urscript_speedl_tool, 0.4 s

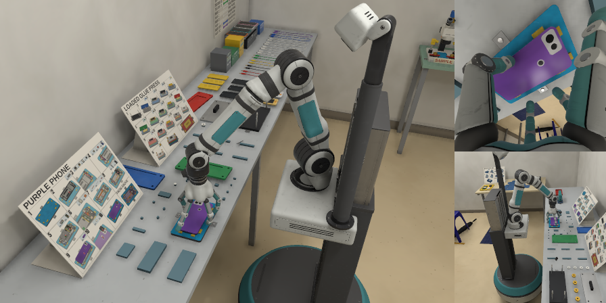R -89 990 1042, 1 100 -1, 94 -1 -33, 91, tips 0 -54 147, 112 -36 130, 31 43 147, -31 43 147, -109 -36 133. Base. Camera 1033, 0 57 82, 100 -1 0

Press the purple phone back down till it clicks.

speedl(in_tool([0.001, 0.076, 0.017, -0.16, 0.01, 0.00]), a=5)
rq_move(107)
set_thumb([0.000, 0.000, 0.000])
set_index([0.002, -0.002, -0.003])
set_middle([0.000, 0.000, 0.000])
set_ring([0.000, 0.000, 0.000])
set_little([0.000, 0.000, 0.000])
set_base([0.000, 0.000, 0.000])
